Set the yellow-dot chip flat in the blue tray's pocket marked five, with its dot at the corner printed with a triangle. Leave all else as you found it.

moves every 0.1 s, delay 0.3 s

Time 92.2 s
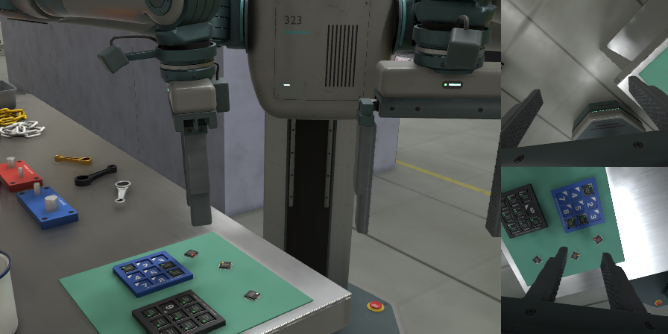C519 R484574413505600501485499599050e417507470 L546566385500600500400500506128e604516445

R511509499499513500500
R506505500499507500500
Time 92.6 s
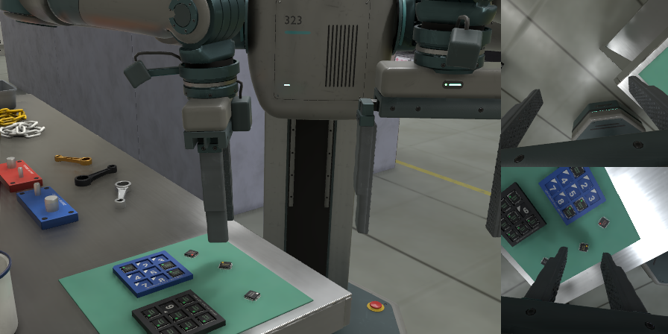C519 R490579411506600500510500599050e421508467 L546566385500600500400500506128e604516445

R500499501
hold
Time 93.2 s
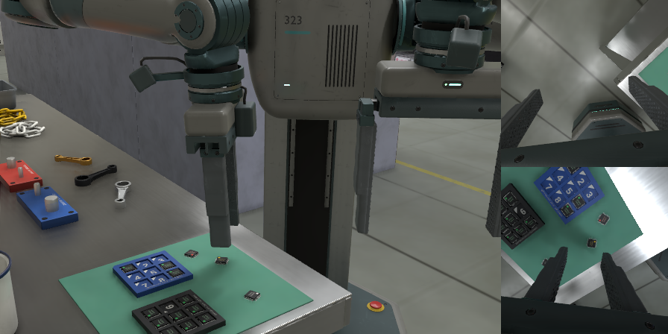C519 R491580411506600499514500599050e422508467 L546566385500600500400500506128e604516445

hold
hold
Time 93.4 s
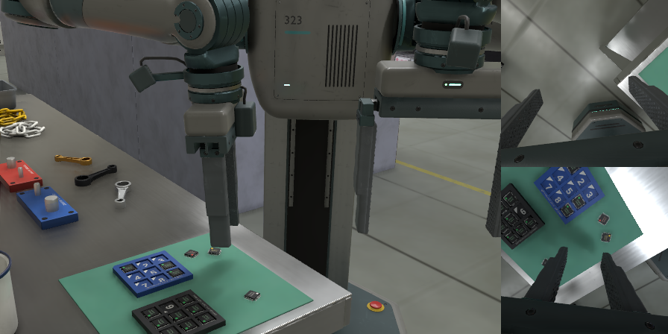C519 R491580411506600499514500599050e422508467 L546566385500600500400500505128e604516445

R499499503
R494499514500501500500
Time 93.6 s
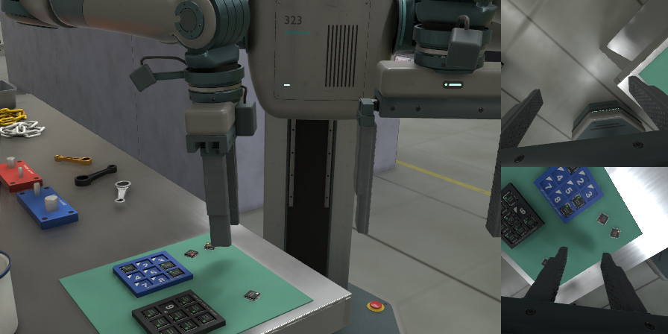C519 R491580412506600499514500599050e422508467 L546566385500600500400500505128e604516445

R488499527500502500500
R484499535500503500500
R485499535501503500500
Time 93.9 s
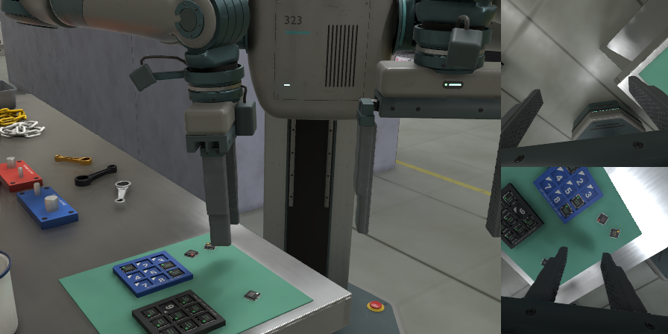C519 R491580412506600499514500599050e422508467 L546566385500600500400500506128e604516445

R490500525
R496499513501501500500
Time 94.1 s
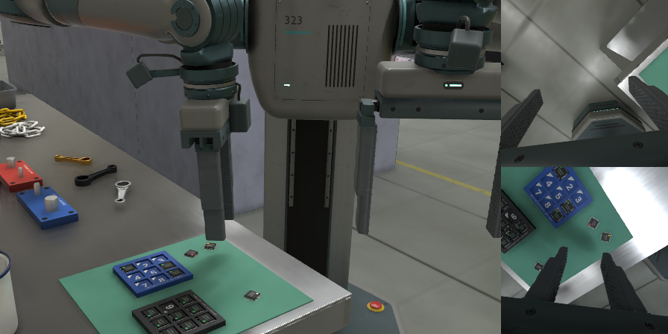C519 R489580417506600499516500599050e419508469 L546566385500600500400500506128e604516445

R499499504
hold
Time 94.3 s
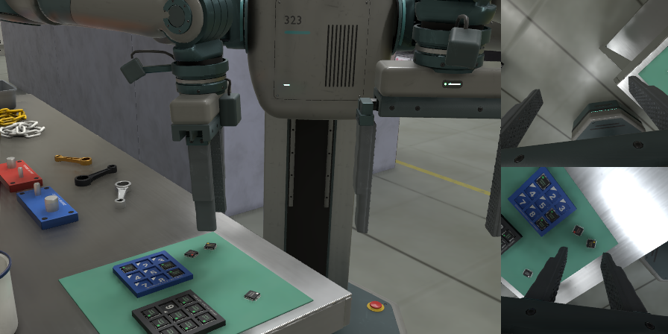C519 R486580423506600499518500598050e414508472 L546565385500600500400500506128e604516445

hold
R501510501500500500475
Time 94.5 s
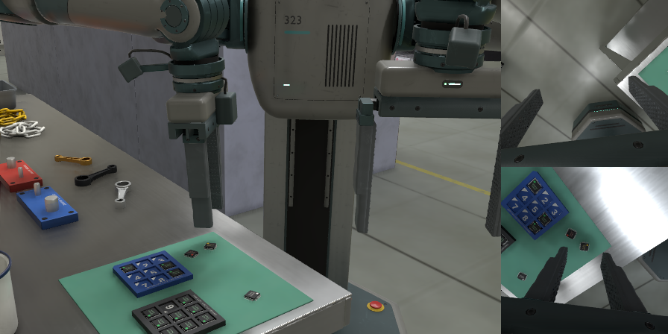C519 R485580425506600499518500598050e412508474 L546565385500600500400500505128e604516445

R501520501e501510497
R501526501500501500500e502512496
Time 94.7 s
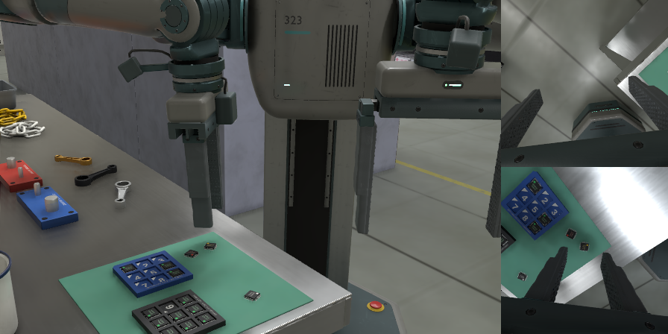C519 R485580425506600499518500598050e411508474 L546566385500600500400500505128e604516445

R501524500
R501518500
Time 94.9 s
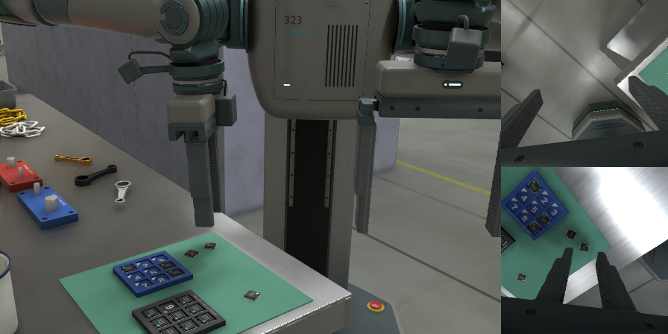C519 R485582425506600499518500598025e411508474 L546565385500600500400500506128e604516445

R501511501
R501506501
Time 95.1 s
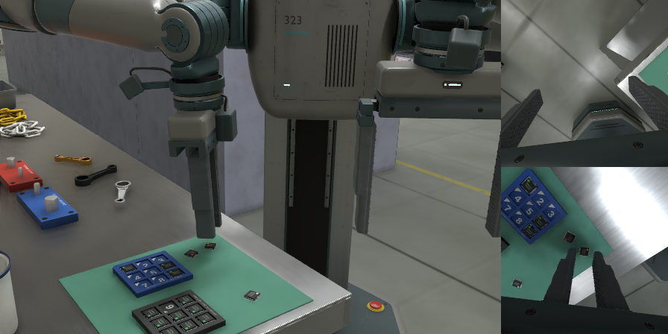C519 R485587424506600499519500598025e411510473 L546566385500600500400500506128e604516445

R500503501
R500502501
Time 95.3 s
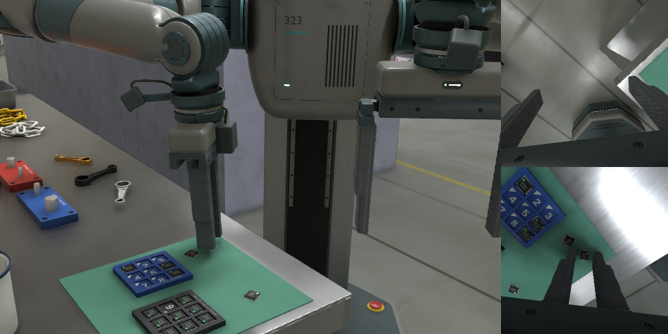C519 R485590424506600499519499598025e412512473 L546566385500600500400500506128e604516445

hold
hold
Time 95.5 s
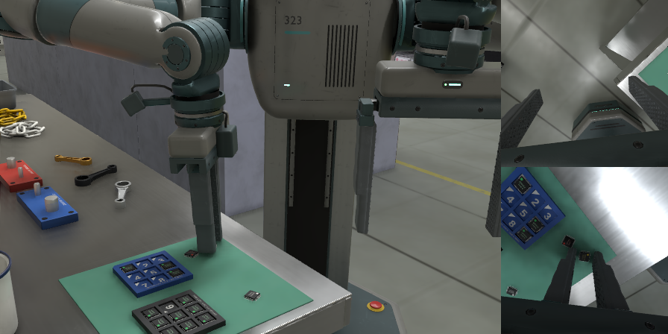C519 R485591424506600499519500598025e412513473 L546566385500600500400500506128e604516445

R500501501500500500497
hold
R500501502501500500497
